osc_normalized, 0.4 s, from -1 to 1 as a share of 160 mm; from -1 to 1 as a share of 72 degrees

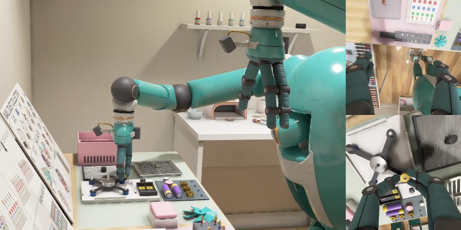R 552 -181 43, 0 -2 -100, -28 -96 2, 12, tips 0 -15 145, 12 15 146, -12 15 146. L 383 302 319, 0 0 -100, 0 -100 0, 126, tips 0 75 145, 12 -74 147, -12 -74 147. Base. Camera 746 1070 481, -25 -95 -21, -97 25 4

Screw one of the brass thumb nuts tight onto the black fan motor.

[-0.013, 0.001, 0.009, 0.003, 0.007, 0.492, 0.75, 0.000, -0.009, 0.001, 0.000, 0.011, 0.002, 0.000, 0.011, 0.001, 0.000, 0.000, 0.000, 0.000, 0.000, 0.000, -1.00, 0.000, 0.000, 0.000, 0.000, 0.000, 0.000, 0.000, 0.000, 0.000, 0.000, 0.000, 0.000]
